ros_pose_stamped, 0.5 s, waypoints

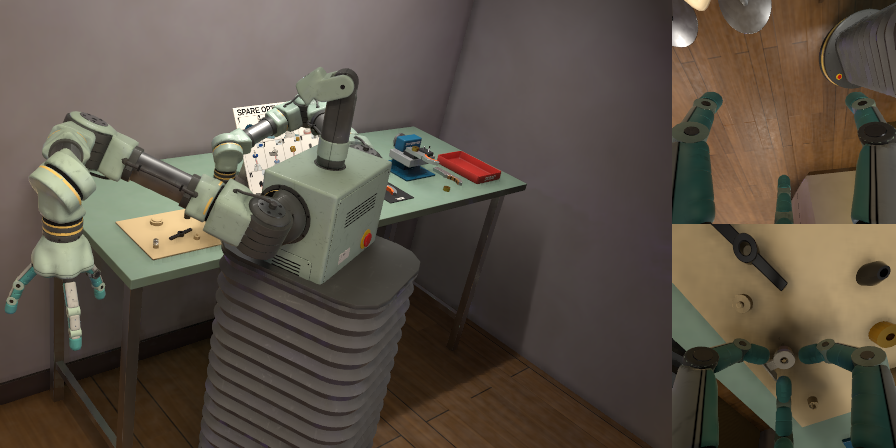R 432 -220 19, 0 -1 -100, 15 -99 1, 36, tips 0 -26 132, 23 13 132, -22 13 132. L 187 580 257, 0 0 -100, 0 -100 0, 142, tips 0 82 147, 71 -41 147, -71 -41 147. Base. Camera -564 1287 987, 35 -82 -45, -87 -46 18
right_pose: {position: {x: 0.4317, y: -0.2197, z: 0.0194}, orientation: {x: 0.997, y: 0.077, z: -0.001, w: 0.003}}
right_gripper: {position: 0.0357}
right_thumb: {thumb_x: 0.0000, thumb_y: -0.0259, thumb_z: 0.1324}
right_index: {index_x: 0.0228, index_y: 0.0127, index_z: 0.1324}
right_middle: {middle_x: -0.0221, middle_y: 0.0126, middle_z: 0.1324}
left_pose: {position: {x: 0.1866, y: 0.5796, z: 0.2569}, orientation: {x: 1.000, y: 0.000, z: -0.001, w: 0.001}}
left_gripper: {position: 0.1421}
left_thumb: {thumb_x: 0.0000, thumb_y: 0.0820, thumb_z: 0.1466}
left_index: {index_x: 0.0711, index_y: -0.0411, index_z: 0.1465}
left_middle: {middle_x: -0.0711, middle_y: -0.0410, middle_z: 0.1465}
base: {forward: 0.0000, left: 0.0000, turn_left: 0.000}

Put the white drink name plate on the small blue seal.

right_pose: {position: {x: 0.4319, y: -0.2198, z: 0.0069}, orientation: {x: 0.997, y: 0.077, z: 0.000, w: 0.002}}
right_gripper: {position: 0.0355}
right_thumb: {thumb_x: 0.0000, thumb_y: -0.0258, thumb_z: 0.1324}
right_index: {index_x: 0.0224, index_y: 0.0122, index_z: 0.1323}
right_middle: {middle_x: -0.0217, middle_y: 0.0122, middle_z: 0.1323}
left_pose: {position: {x: 0.1869, y: 0.5795, z: 0.2569}, orientation: {x: 1.000, y: 0.000, z: -0.001, w: 0.001}}
base: {forward: 0.0000, left: 0.0002, turn_left: 0.000}
